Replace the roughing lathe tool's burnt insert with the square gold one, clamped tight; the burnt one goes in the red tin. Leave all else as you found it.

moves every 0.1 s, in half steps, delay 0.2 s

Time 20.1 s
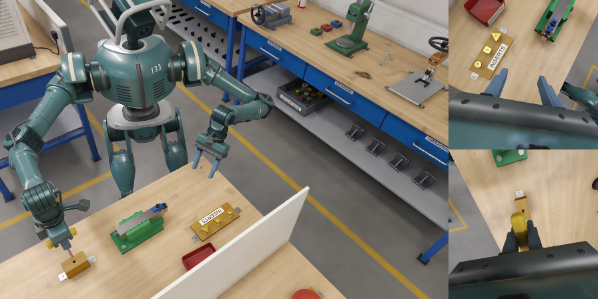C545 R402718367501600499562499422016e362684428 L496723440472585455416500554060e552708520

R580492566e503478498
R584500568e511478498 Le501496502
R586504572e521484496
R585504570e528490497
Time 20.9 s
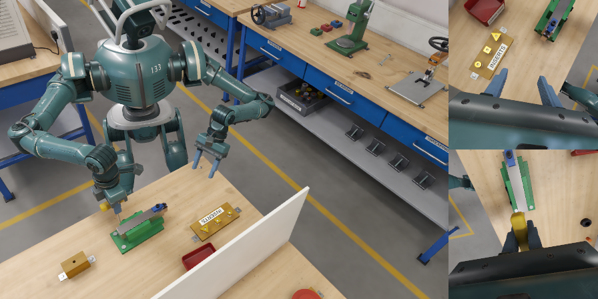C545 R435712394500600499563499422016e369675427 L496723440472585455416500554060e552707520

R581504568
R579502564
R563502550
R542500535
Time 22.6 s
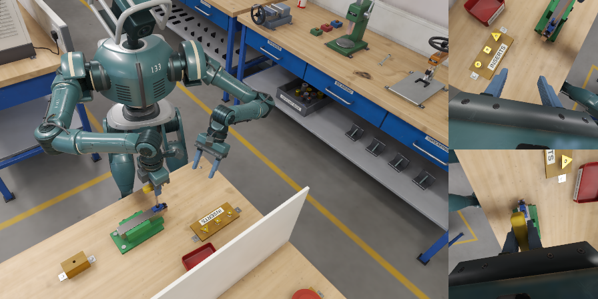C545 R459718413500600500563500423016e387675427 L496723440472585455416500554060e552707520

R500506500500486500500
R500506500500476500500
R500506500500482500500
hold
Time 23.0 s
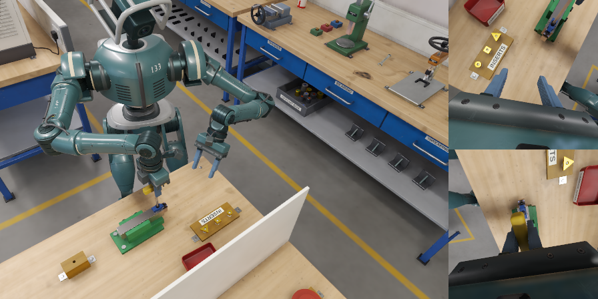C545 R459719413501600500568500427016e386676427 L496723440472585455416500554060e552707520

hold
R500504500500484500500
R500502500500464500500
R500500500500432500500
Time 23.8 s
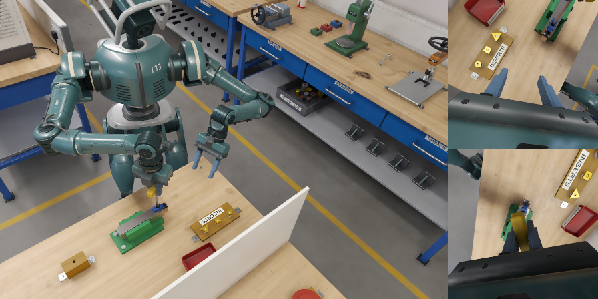C545 R459719413501600500598500481016e386675427 L496723440472585455416500554060e552707520

R500500500499392498500
R500500500499392498500
R500500500500390500500
R500500500500390500500
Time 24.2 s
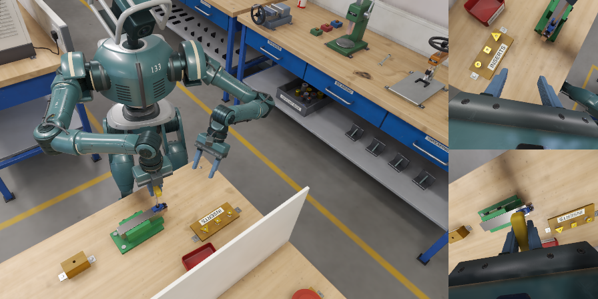C545 R459719413501600500582499557016e386675427 L496723440472585455416500554060e552707520

R500500500500392500500
R500500500499392498500
R500500500499390498500
R502500499500392500500
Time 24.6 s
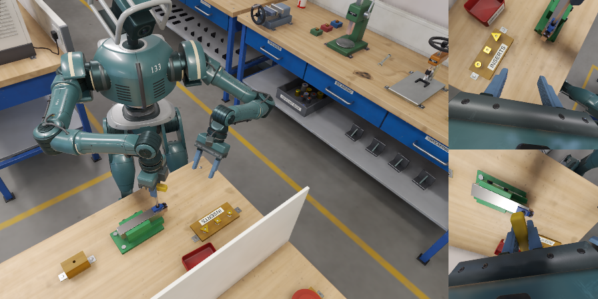C545 R459719413500600500514500599016e386675427 L496723440472585455416500554060e552707520

R502500499500392500500
R500500500500390500500
R500500500499390498500
R500500500500392500500
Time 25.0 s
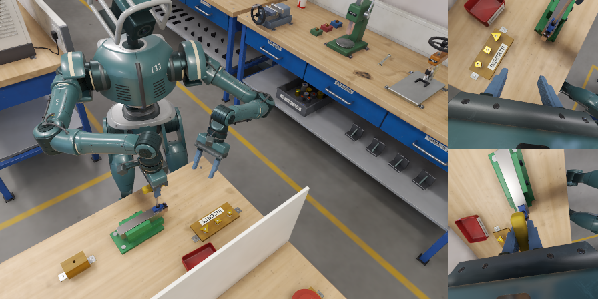C545 R459719413500600500446500584016e386675427 L496723440472585455416500554060e552707520

R502500499500392500500
R502500499500390500500
R501500502500390500500
R501500502498392501500
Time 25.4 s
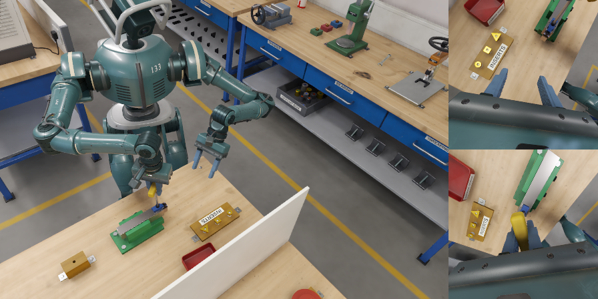C545 R459719413501600501400501508016e386675427 L496723440472585455416500554060e552707520

R501500502500398500500
R500492500500436500500
R500486500502484499500
R500488500500542500500
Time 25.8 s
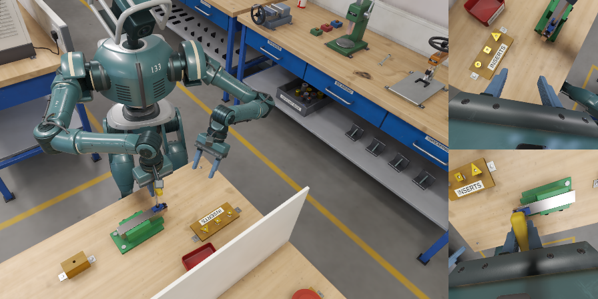C545 R459718413500600500422500438016e386674427 L496723440472585455416500554060e552707520

R500496500500586500500
R500500500500604500500
R497500499500608500500
R498500501500608500500
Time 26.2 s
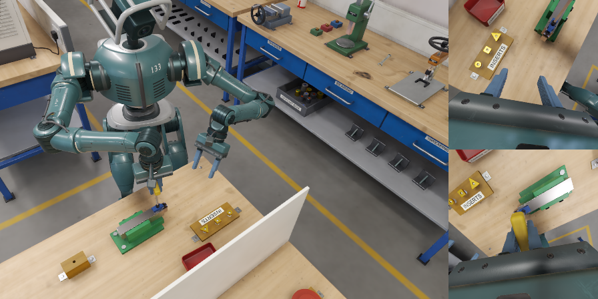C545 R459716413500600500404501472016e386673427 L496723440472585455416500554060e552707520

R500500500502608499500
R500500500502608499500
R500500500500610500500
R498500501500610500500
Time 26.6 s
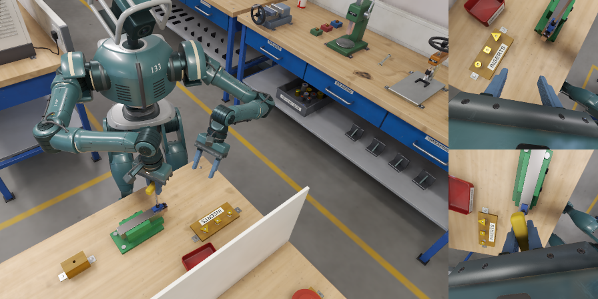C545 R459716413501600500413500550016e386673427 L496723440472585455416500554060e552707520

R500500500500608500500
R500500500502608499500
R500500500500610500500
R500500500500608500500
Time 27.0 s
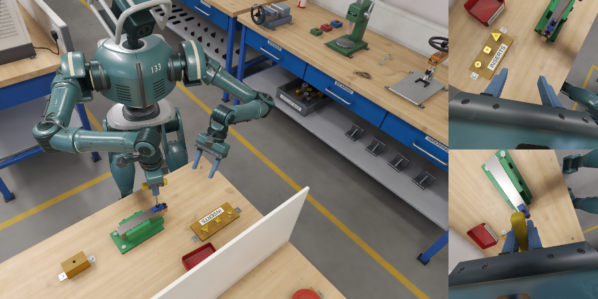C545 R459716413501600500477500597016e386673427 L496723440472585455416500554060e552707520

R501500502500608500500
R501500502502608499500
R500500500500610500500
R500500500500610500500
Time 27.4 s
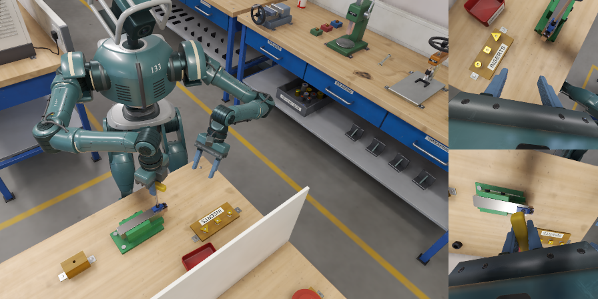C545 R459716413501600500554500584016e386673427 L496723440472585455416500554060e552707520

R500500500500608500500
R500500500502608499500
R500500500502610499500
R500500500500608500500
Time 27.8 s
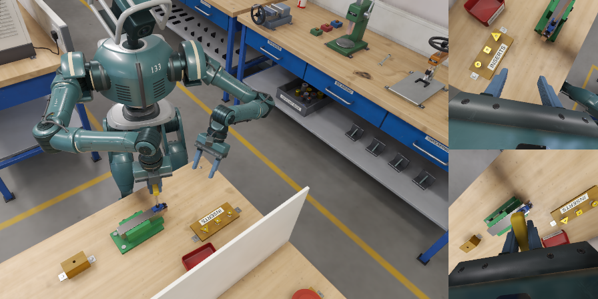C545 R459717413501600500598499518016e386673427 L496723440472585455416500554060e552707520

R500500500501608502500
R501500502503608501500
R502500499500608500500
R502500499500608500500
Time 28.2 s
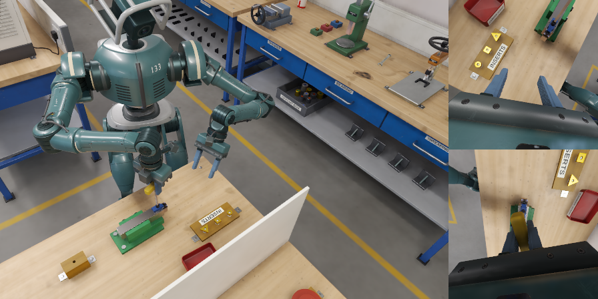C545 R459717413500600500580500441016e386673427 L496723440472585455416500554060e552707520

R500500500500602500500
R500504500500564500500
R500508500500524500500
R500508500
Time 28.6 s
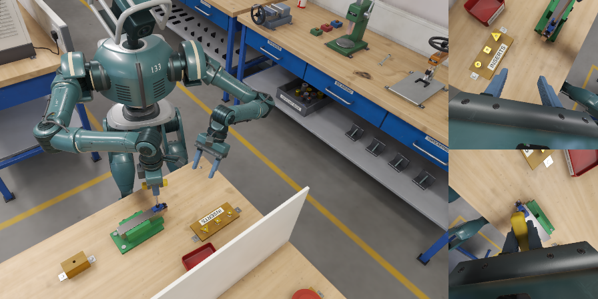C545 R459717413500600500518500402016e386673427 L496723440472585455416500554060e552707520

R500508500
hold
R500502500
hold
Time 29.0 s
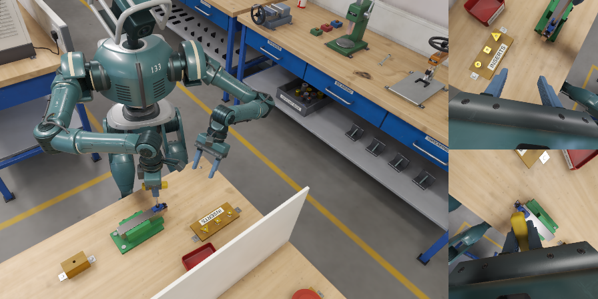C545 R459718413500600500514500401016e386674427 L496723440472585455416500554060e552707520

hold
R500500500500484500500
R500500500500464500500
R500500500500434500500
R500500500500410500500
R500500500500398500500
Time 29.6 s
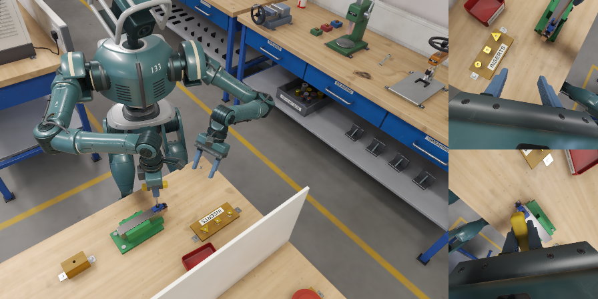C545 R459718413500600500526500404016e386674427 L496723440472585455416500554060e552707520

R500500500500394500500
R498500501499394498500
R498500501499396498500
R500500500500394500500
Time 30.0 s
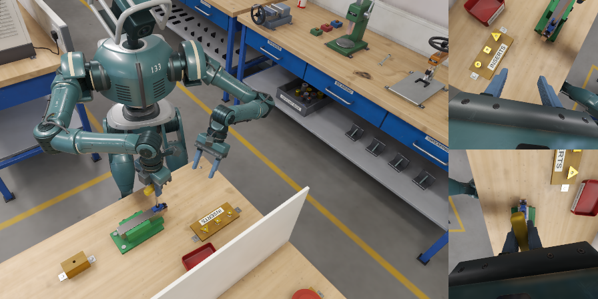C545 R459718413500600500584500446016e386674427 L496723440472585455416500554060e552707520

R500500500498394501500
R500500500498394501500
R500500500500394500500
R500500500500394500500
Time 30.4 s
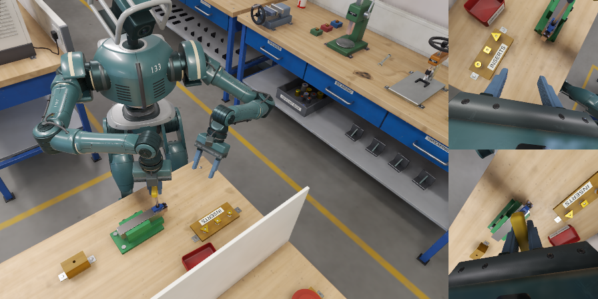C545 R459718413500600500598500521016e386674427 L496723440472585455416500554060e552707520

R500500500500394500500
R500500500500394500500
R500500500500394500500
R500500500500394500500
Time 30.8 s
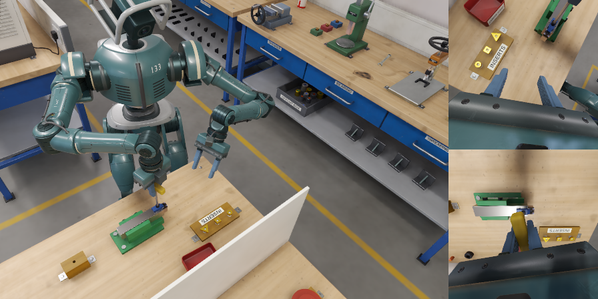C545 R459718413500600500554500584016e386674427 L496723440472585455416500554060e552707520

R500500500500394500500
R500500500500394500500
R502500499500394500500
R502500499500394500500
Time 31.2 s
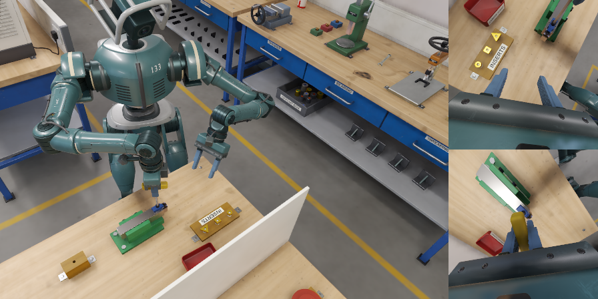C545 R459718413500600500478500598016e386674427 L496723440472585455416500554060e552707520

R502500499500394500500
R500500500500394500500
R500500500499394498500
R500500500500394500500
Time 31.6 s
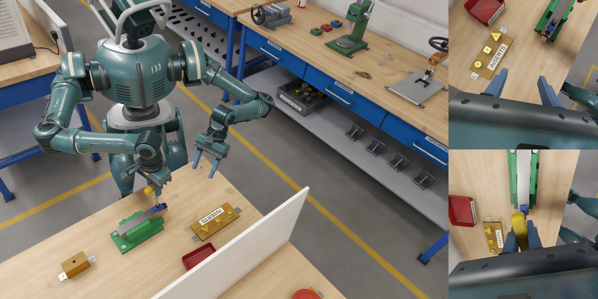C545 R459718413500600500415500553016e386674427 L496723440472585455416500554060e552707520

R502500499500394500500
R503500501500394500500
R501498502500402500500
R501492502500438500500
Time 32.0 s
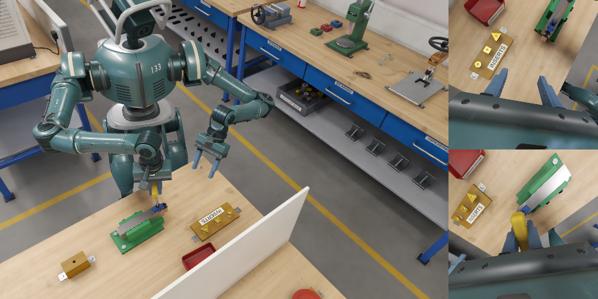C545 R459718413500600500403500476016e386674427 L496723440472585455416500554060e552707520

R500486500500484500500
R500488500500542500500
R500496500500586500500
R499500498502604499500
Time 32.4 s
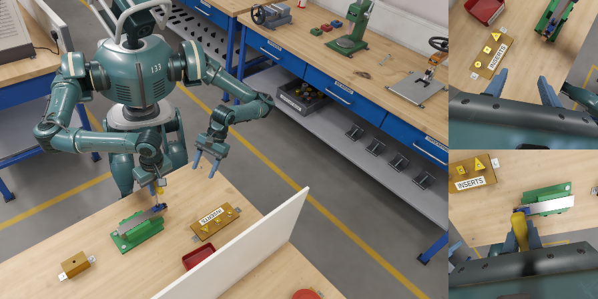C545 R459717413500600500423500436016e386673427 L496723440472585455416500554060e552707520

R499500498502608499500
R497500499500608500500
R498500501500608500500
R500500500500608500500
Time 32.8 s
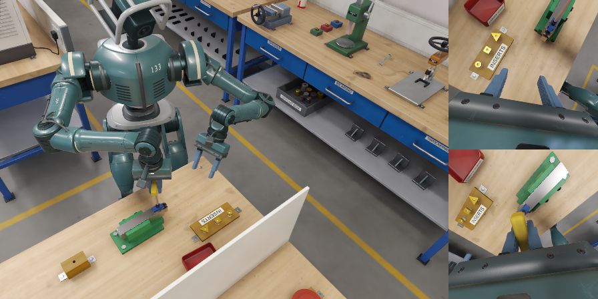C545 R459716413501600501400501502016e386673427 L496723440472585455416500554060e552707520

R500500500500610500500
R500500500500608500500
R500500500500608500500
R500500500500608500500
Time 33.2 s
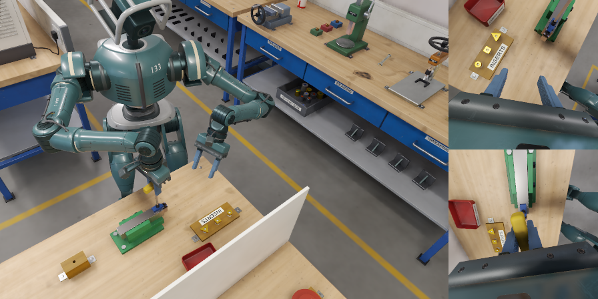C545 R459716413500600500432500574016e386673427 L496723440472585455416500554060e552707520

R498500501500610500500
R499500503502610499500
R500500500502608499500
R500500500500608500500
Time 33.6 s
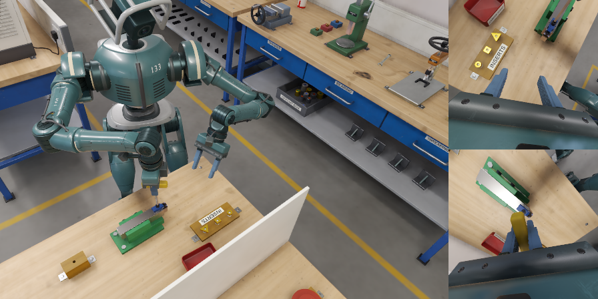C545 R459716413500600500507500600016e386673427 L496723440472585455416500554060e552707520

R501500502500608500500
R501500502500610500500
R500500500500610500500
R500500500500608500500
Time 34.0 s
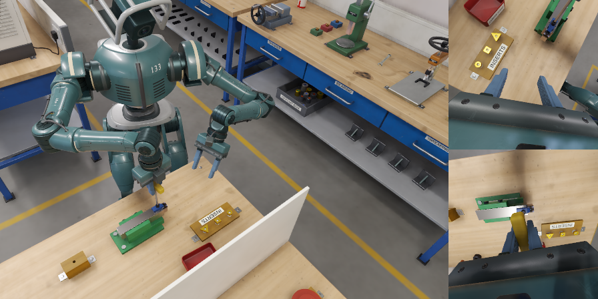C545 R459716413501600500577499564016e386672427 L496723440472585455416500554060e552707520

R502500499500608500500
R502500499502610499500
R500500500502608499500
R500500500500608500500
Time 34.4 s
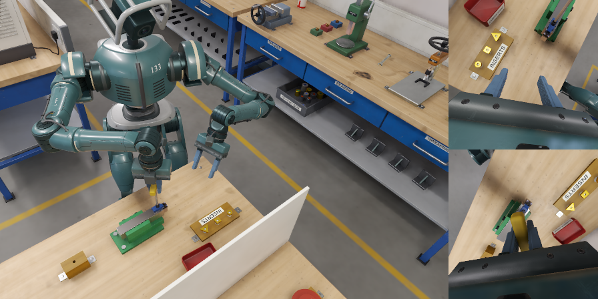C545 R459716413500600500599499487016e386672427 L496723440472585455416500554060e552707520

R500500500501608502500
R500500500502608499500
R500500500502602499500
R500502500500564500500
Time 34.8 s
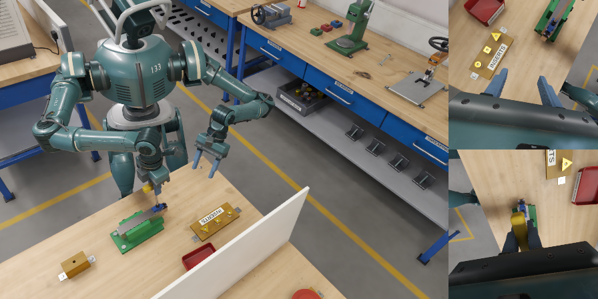C545 R459716413500600500559500419016e386672427 L496723440472585455416500554060e552707520

R500506500
R500508500500504500500
R500510500
hold
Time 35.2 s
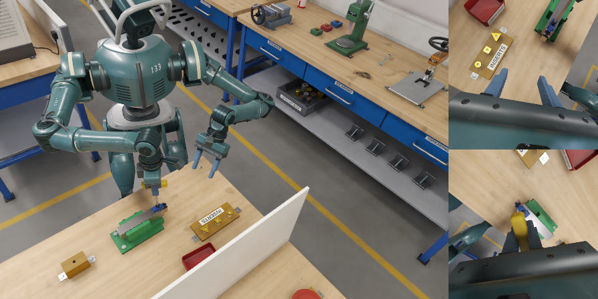C545 R459717413501600500515500401016e386672427 L496723440472585455416500554060e552707520

hold
hold
R500500500500484500500
R500500500500464500500
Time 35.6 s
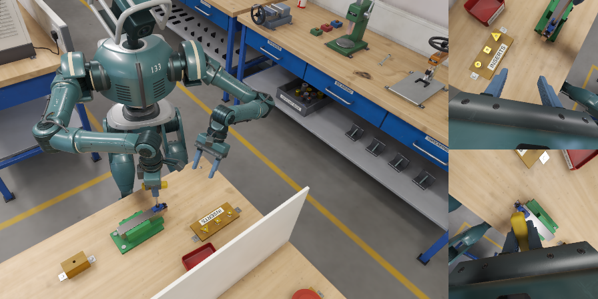C545 R459718413501600500514500401016e386673427 L496723440472585455416500554060e552707520

R500500500500434500500
R500500500500410500500
R500500500500398500500
R500500500498396501500
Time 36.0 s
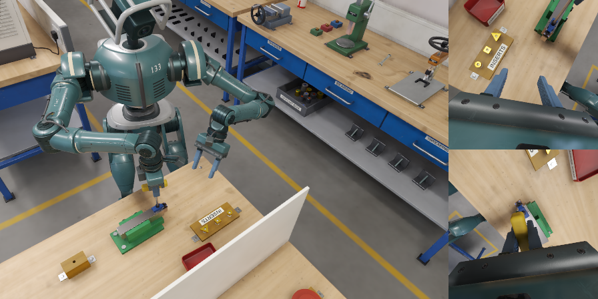C545 R459718413501600500540500408016e386673427 L496723440472585455416500554060e552707520

R498500501498394501500
R498500501499394498500
R500500500500394500500
R500500500500394500500
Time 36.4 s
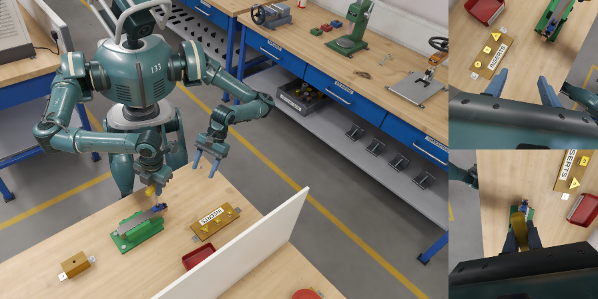C545 R459718413500600500593500463016e386673427 L496723440472585455416500554060e552707520

R500500500500394500500
R500500500500394500500
R500500500500394500500
R500500500500394500500
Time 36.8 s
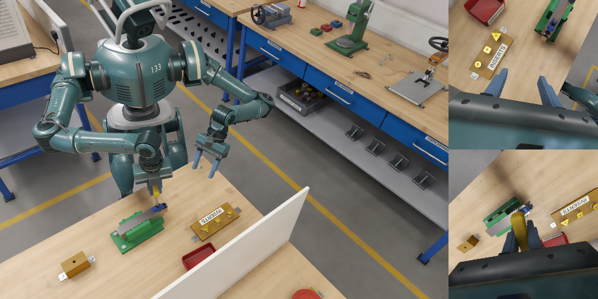C545 R459718413500600500595499530016e386673427 L496723440472585455416500554060e552707520

R500500500499394498500
R500500500499392498500
R500500500500392500500
R502500499500394500500
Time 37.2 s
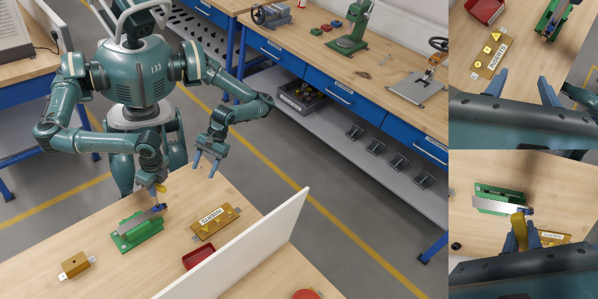C545 R459718413500600500537500593016e386673427 L496723440472585455416500554060e552707520

R502500499500394500500
R500500500500394500500
R500500500499396498500
R502500499500396500500
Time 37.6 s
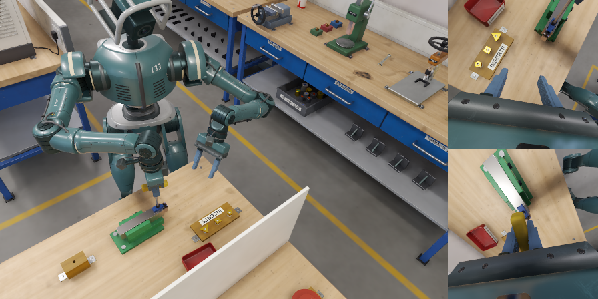C545 R459718413500600500459500591016e386673427 L496723440472585455416500554060e552707520

R502500499500394500500
R502500499500394500500
R500500500499394498500
R500500500499394498500
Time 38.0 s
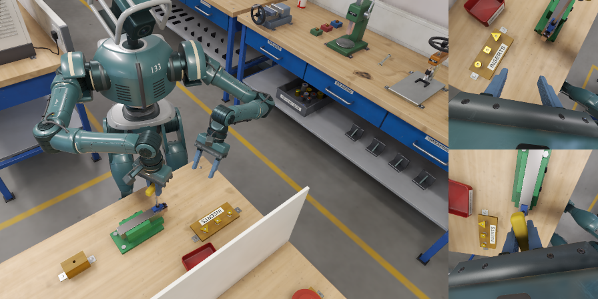C545 R459718413500600500410500544016e386673427 L496723440472585455416500554060e552707520

R503500501500394500500
R503498501500400500500
R501492502500438500500
R500486500499486498500
